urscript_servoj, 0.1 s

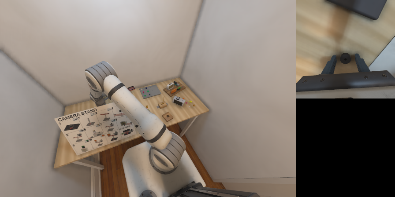R joints -29 53 93 1 34 86, 568 285 18, 0 1 -100, -85 -53 -1, 52. Torso joints 507. Base. Camera -5 121 774, 59 -25 -77, -38 -92 0
servoj([-0.5091, 0.9275, 1.6212, 0.0117, 0.5855, 1.5063])
rq_move(135)
set_torso([0.507])
set_base([0.000, 0.000, 0.0000])

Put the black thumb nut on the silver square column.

rq_move(228)
set_base([0.000, 0.000, 0.0001])
